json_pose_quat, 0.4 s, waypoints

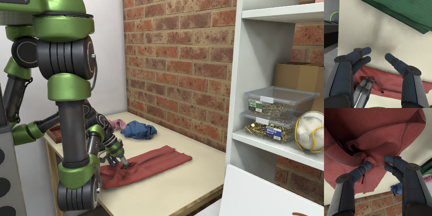R 340 32 38, 30 31 -90, -34 92 20, 27, tips 0 -23 145, 12 22 147, -12 22 147. L 315 195 83, 0 1 -100, 96 27 1, 31, tips 0 25 145, 12 -23 147, -12 -23 146. Base. Camera -131 -867 587, 61 75 -27, 78 -63 0
{"right": {"position": [0.340, 0.032, 0.038], "rotation": [0.179, -0.154, 0.963, 0.131], "gripper": 0.027, "thumb": [0.000, -0.023, 0.145], "index": [0.012, 0.022, 0.147], "middle": [-0.012, 0.022, 0.147]}, "left": {"position": [0.315, 0.195, 0.083], "rotation": [0.001, -0.606, -0.795, -0.004], "gripper": 0.031, "thumb": [0.000, 0.025, 0.145], "index": [0.012, -0.023, 0.147], "middle": [-0.012, -0.023, 0.146]}, "base": [0.000, 0.000, 0.000]}

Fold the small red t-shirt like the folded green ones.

{"right": {"position": [0.341, 0.034, 0.038], "gripper": 0.012, "thumb": [0.000, -0.015, 0.144], "index": [0.012, 0.015, 0.145], "middle": [-0.012, 0.015, 0.145]}, "left": {"thumb": [0.000, 0.024, 0.145], "index": [0.012, -0.024, 0.146], "middle": [-0.012, -0.024, 0.147]}}
